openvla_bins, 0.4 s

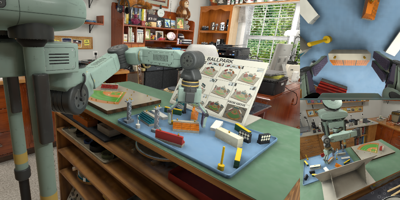R 141 93 871, -5 96 27, 99 8 -8, 116. Base. Camera 349, 5 -96 -27

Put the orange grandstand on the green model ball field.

127 136 130 128 128 128 246 128 128 128
